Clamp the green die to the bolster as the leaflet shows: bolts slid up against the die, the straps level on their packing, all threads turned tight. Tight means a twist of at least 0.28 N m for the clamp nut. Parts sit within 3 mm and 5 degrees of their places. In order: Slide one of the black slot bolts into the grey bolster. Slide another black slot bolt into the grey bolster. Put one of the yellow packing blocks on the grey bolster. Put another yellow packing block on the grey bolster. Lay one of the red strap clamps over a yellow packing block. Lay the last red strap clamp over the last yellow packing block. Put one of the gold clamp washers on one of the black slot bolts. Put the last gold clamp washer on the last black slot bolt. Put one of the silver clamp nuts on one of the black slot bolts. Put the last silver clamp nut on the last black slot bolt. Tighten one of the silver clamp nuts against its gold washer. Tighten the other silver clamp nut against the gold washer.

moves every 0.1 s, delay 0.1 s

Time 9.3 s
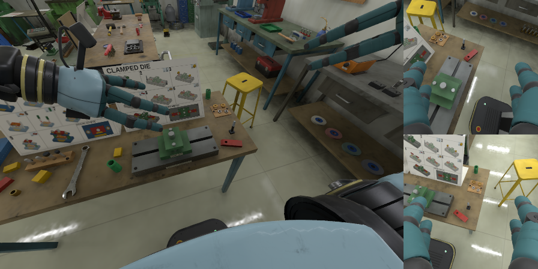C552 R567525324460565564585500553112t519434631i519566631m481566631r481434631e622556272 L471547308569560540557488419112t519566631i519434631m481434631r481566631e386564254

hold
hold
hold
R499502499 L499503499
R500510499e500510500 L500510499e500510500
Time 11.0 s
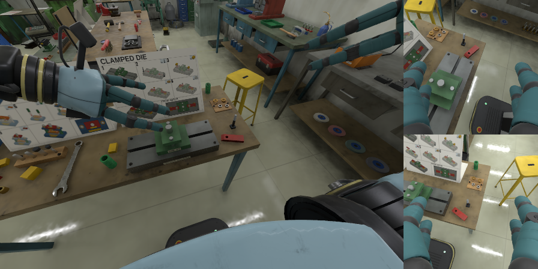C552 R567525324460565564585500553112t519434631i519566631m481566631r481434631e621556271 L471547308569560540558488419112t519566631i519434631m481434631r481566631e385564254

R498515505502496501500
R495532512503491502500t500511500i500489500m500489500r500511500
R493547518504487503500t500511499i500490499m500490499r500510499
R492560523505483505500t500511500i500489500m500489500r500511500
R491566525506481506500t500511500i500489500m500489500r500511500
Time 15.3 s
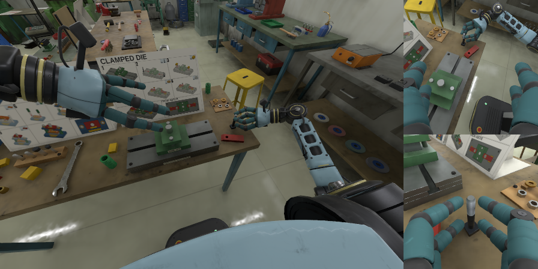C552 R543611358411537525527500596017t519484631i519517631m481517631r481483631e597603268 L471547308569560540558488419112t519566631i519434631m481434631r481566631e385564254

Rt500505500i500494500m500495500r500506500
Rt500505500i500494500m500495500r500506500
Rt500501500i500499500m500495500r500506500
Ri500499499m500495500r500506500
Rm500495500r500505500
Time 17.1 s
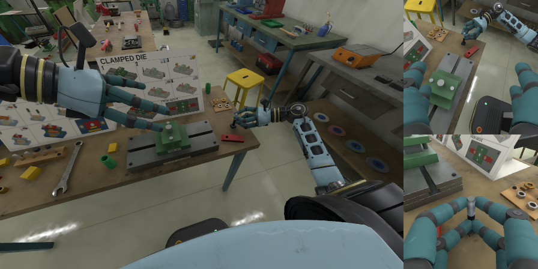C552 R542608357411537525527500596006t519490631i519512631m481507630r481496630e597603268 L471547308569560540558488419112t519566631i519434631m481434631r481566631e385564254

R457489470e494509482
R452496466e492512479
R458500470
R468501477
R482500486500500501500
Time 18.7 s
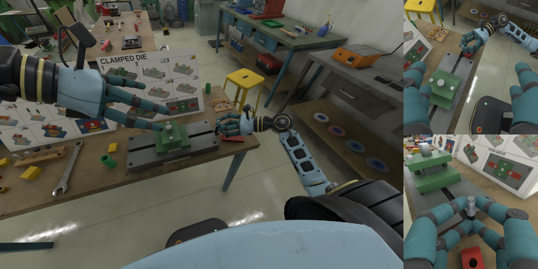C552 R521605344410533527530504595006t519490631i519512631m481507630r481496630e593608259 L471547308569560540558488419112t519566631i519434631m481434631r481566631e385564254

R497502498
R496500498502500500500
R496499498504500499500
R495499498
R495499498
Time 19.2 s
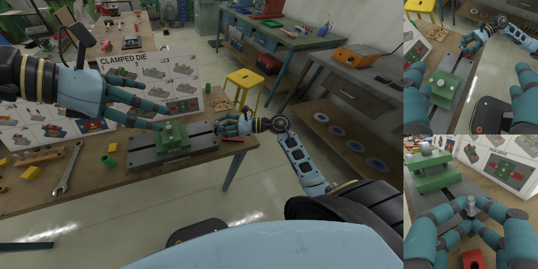C552 R519606343410533528530502595006t519490631i519512631m481507630r481496630e593608258 L471547308569560540558488419112t519566631i519434631m481434631r481566631e385564254

R496499498501500499500
hold
hold
hold
R491499497
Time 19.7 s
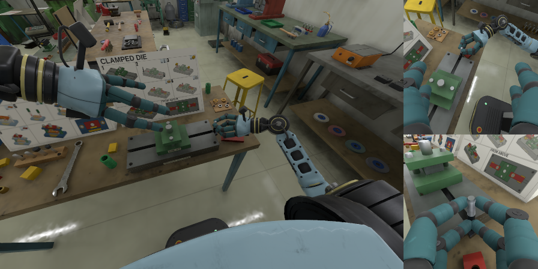C552 R518606343410534529530500595006t519490631i519512631m481506630r481495630e593608258 L471547308569560540558488419112t519566631i519434631m481434631r481566631e385564254

R482499494
R472500491
R468500489
R465500489e486507502
R464500488e484508503
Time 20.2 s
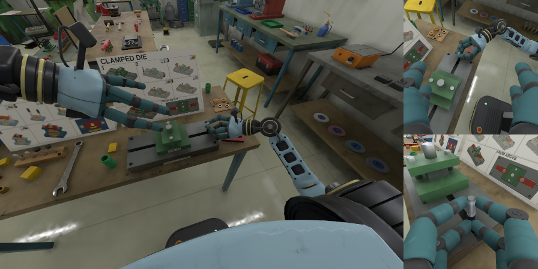C552 R509606340410534529530500595006t519490631i519512631m481506630r481495630e591609259 L471547308569560540558488419112t519566631i519434631m481434631r481566631e385564255

R464500488
R465499488
R469499490500500500500
R475499492499500499500
R483499494499500498500
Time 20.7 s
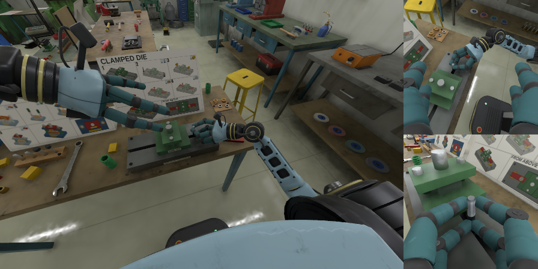C552 R495606336410534529530500595006t519490631i519512631m481506630r481495630e585612261 L471547308569560540558488419112t519566631i519434631m481434631r481566631e385564254

R488499495499500497500
hold
hold
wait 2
Rt500505498i500491497m500493497r500508497
Rt501500500i500499500m500501500r500501500
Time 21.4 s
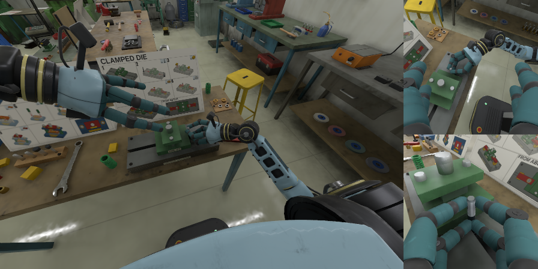C552 R491606335412537529531500595007t519489631i519512632m481507630r481495631e583613263 L471547308569560540558488419112t519566631i519434631m481434631r481566631e385564254

Rt500498500i500502500m500502500r500498500
Rt500496500i500504500m500504500r500496500
Rt500490500i500510499m500511500r500486500
Rm500511500
Rt500495500i500505499m500509500r500489500
Ri500501500r500491501
Rr500491501
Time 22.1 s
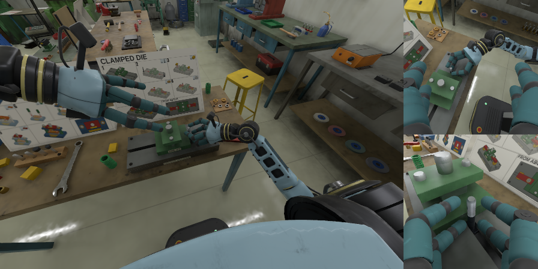C552 R491606335412537529531500595026t519479631i519522631m481518631r481485630e583613262 L471547308569560540558488419112t519566631i519434631m481434631r481566631e385564254

Rr500491502
Rr500490502
Rm500501500r500489502
Rr500489503
Rr500488503
Rr500488503
Rr500487503
R499498498r500487503
R503493496r500486503
R510485494r500486503
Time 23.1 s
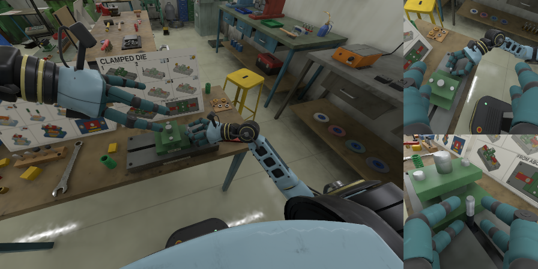C552 R491606335412537529531500595026t519479631i519521631m481521631r481482630e583613262 L471547308569560540558488419112t519566631i519434631m481434631r481566631e385564254

R519474492r500487503e510495500
R527464494e514492503
R535455501r500503500e516489512
R540448510r500508498e516486522
R543444517r500509498e515483530
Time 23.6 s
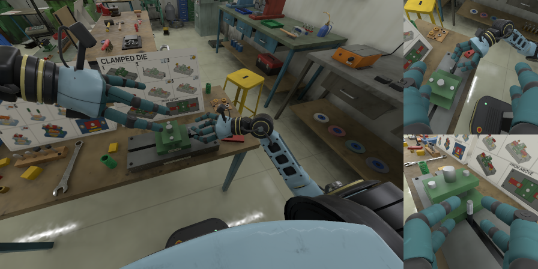C552 R500595334412537529531500595026t519479631i519521631m481521631r481469633e588610263 L471547308569560540558488419112t519566631i519434631m481434631r481566631e385564254

R544442520r500506498e514480534
R543443520e513477535
R541446519r500502500e512476533
R533455515e509478527
R524466511
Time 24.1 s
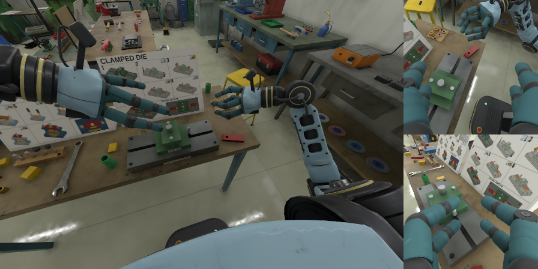C552 R518572341412537528531500595026t519479631i519521631m481521631r481478631e594602276 L471547308569560540558488419112t519566631i519434631m481434631r481566631e385564254

R514480505
hold
hold
hold
hold
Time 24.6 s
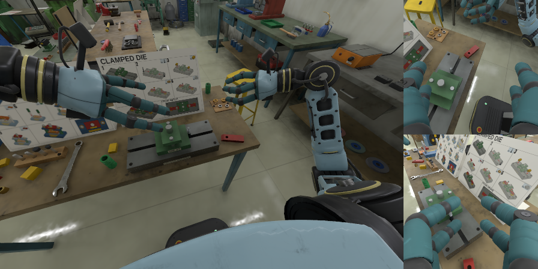C552 R524563344412537528531500595026t519479631i519521631m481521631r481479631e596598281 L471547308569560540558488419112t519566631i519434631m481434631r481566631e385564254

B501503502
B504512507
B508524515
B511537524
B514548531
B517557535
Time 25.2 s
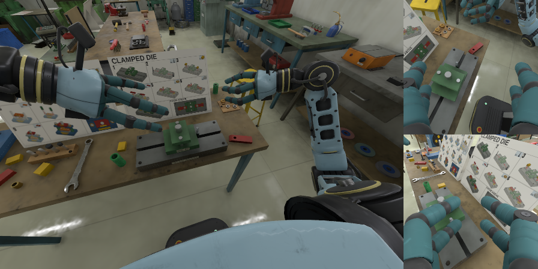C552 R523563344411537528531500595026t519479631i519521631m481521631r481479631e594598281 L471547308569561540558488419112t519566631i519434631m481434631r481566631e383564254

B519562538
B519563540
B518562539
B516558537
R501499498 B515550532
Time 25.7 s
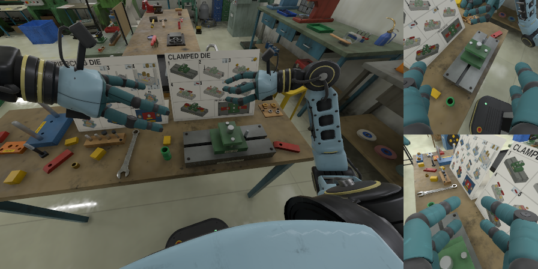C552 R524563344412537528531500595026t519479631i519521631m481521631r481479631e597598280 L472547308569560540558488419112t519566631i519434631m481434631r481566631e386564254

B512540526
B509528518
B505515509
hold
hold
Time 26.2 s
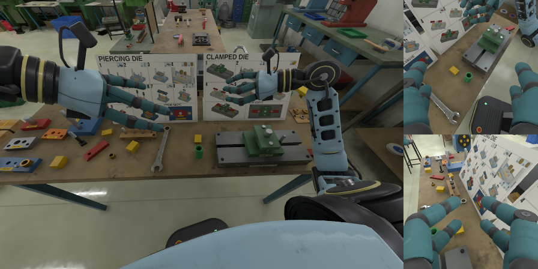C552 R525563344412537529531500595026t519479631i519521631m481521631r481479631e598598281 L472547308569560540557488419112t519566631i519434631m481434631r481566631e387564254

hold
hold
hold
hold
hold
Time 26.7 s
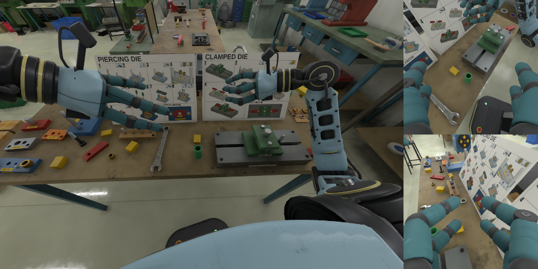C552 R524563344412537529531500595026t519479631i519521631m481521631r481479631e596598281 L471547308569560540558488419112t519566631i519434631m481434631r481566631e385564254

hold
hold
hold
L492499505502499499500t500493500i500507500m500507500r500493500
L483497512503499498500t500488500i500512500m500512500r500488500
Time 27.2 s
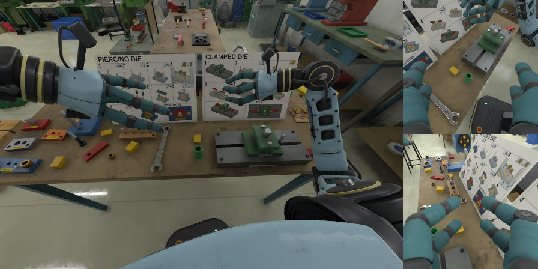C552 R524563344412537529531500595026t519479631i519521631m481521631r481479631e596598281 L471547308569560540558488419112t519566631i519434631m481434631r481566631e385564254

L468495523506497496500t500488500i500512500m500512500r500488500
L455494532508496494500t500489500i500511500m500511500r500489500
L443496538510494493500t500489500i500511500m500511500r500489500
L437500539510494493500t500489500i500511500m500511500r500489500
L433506536510493494500t500489500i500511500m500511500r500489500
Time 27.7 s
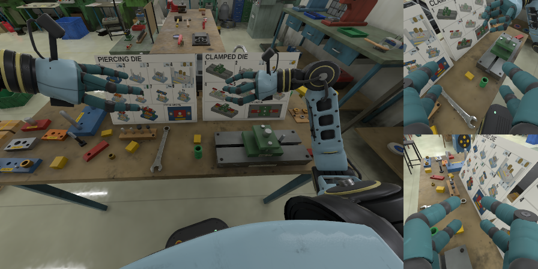C552 R524563344412537529531500595026t519479631i519521631m481521631r481479631e596598281 L455545320571551549560491421080t519547631i519451631m481451631r481549631e383567248

L431511533509492495500t500489500i500511500m500511500r500489500
L430517527508491496500t500489500i500511500m500511500r500489500
L430522522507490497500t500488500i500511500m500511500r500489500
L430528517506490498500t500488500i500512500m500512500r500488500
L431533512505490499500t500494500i500512500m500512500r500488500
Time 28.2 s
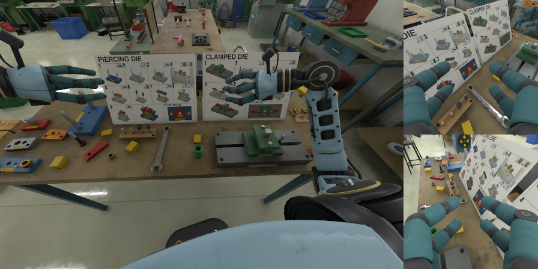C552 R524563344412537528531500595026t519479631i519521631m481521631r481479631e596598281 L426551333568539562568495427046t519529631i519467632m481467632r481533632e380573238

L433538507504490499500t500494500i500506500m500506500r500494500
L435541502503490500500i500506500m500506500r500494500
L437544497502490500500t500493499i500508498m500508498r500492498
L439546492501491501500t500499500i500503500m500503500r500497500
L441548487500491501500t500501500
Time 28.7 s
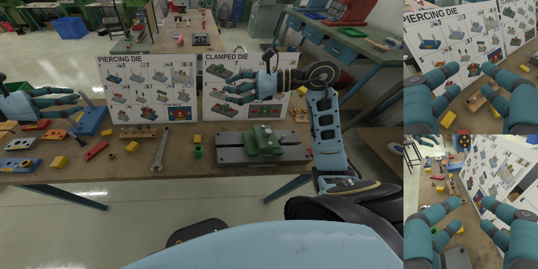C552 R524563344412537528531500595026t519479631i519521631m481521631r481479631e596598281 L398568336560534572578498437025t519520631i519479631m481479631r481521631e380577228

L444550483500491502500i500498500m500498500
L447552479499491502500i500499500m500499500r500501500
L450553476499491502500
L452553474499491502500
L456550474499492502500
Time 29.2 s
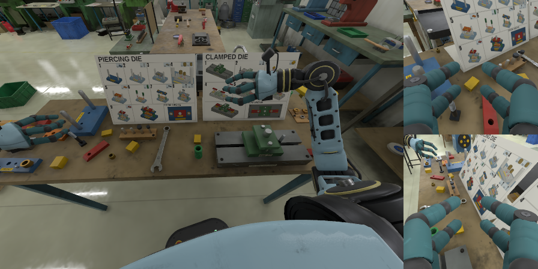C552 R524563344412537528531500595026t519479631i519521631m481521631r481479631e597598281 L374589329549535579585499447028t519522631i519478631m481478631r481522631e381581218

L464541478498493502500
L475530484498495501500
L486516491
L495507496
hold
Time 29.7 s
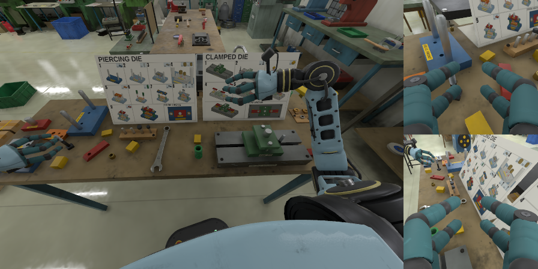C552 R524563345412537529531500595026t519479631i519521631m481521631r481479631e597598281 L361604322543537582589500454028t519522631i519478631m481478631r481522631e383585215

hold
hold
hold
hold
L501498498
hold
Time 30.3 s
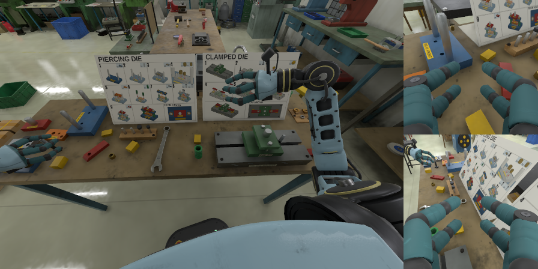C552 R524563345412537529531500595026t519479631i519521631m481521631r481479631e597598281 L361604322542538582589500454028t519522631i519478631m481478631r481522631e383585215

hold
hold
hold
L501489500
L500479499
L490475494500498500500
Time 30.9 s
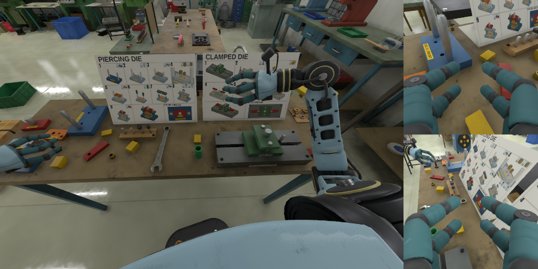C552 R524563345412537529531500595026t519479631i519521631m481521631r481479631e597598281 L361602322542538582589500454028t519522631i519478631m481478631r481522631e383584214

L479480489500495500500
L462498482501492500500
L453514478501490500500
L455522479500490500500
L465520483500492500500
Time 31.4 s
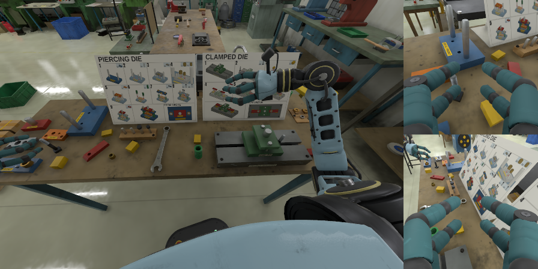C552 R524563345412537529531500595026t519479631i519521631m481521631r481479631e597598281 L348599316535537586593500462028t519522631i519478631m481478631r481522631e381581213

L480512490
hold
hold
hold
L502502504
L504506510
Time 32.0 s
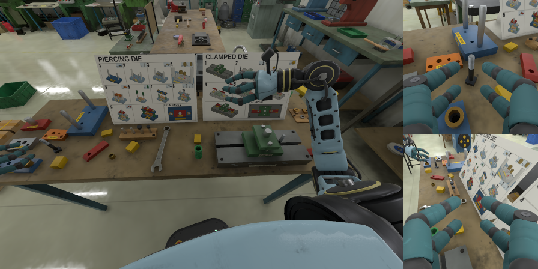C552 R524563345412537529531500595026t519479631i519521631m481521631r481479631e597598281 L341604313530537588595500467028t519522631i519478631m481478631r481522631e382582214

L507509516500501501500
L508511519
L508511518
L507510517
L507509515
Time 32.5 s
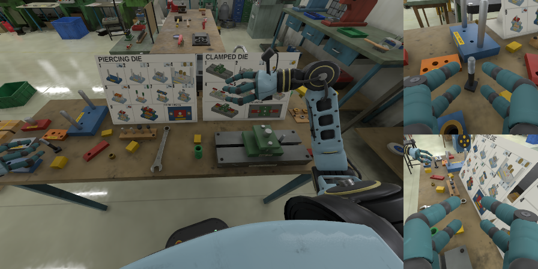C552 R524563345412537529531500595026t519479631i519521631m481521631r481479631e597598281 L343608319531537588594500467028t519522631i519478631m481478631r481522631e382584219

L506507513500500500500
hold
hold
hold
Lt500494500i500505500m500505500r500495500
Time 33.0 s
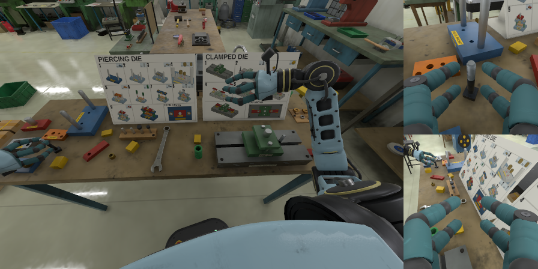C552 R524563344412537529531500595026t519479631i519521631m481521631r481479631e597598281 L345611324531537587594500466028t519522631i519478631m481478631r481522631e383585223

L501499500
Lt500494500i500505500m500505500r500495500
Lt500494500i500505500m500505500r500495500
L501499499t500494500i500505500m500505500r500495500
Lt500494500i500505500m500505500r500495500
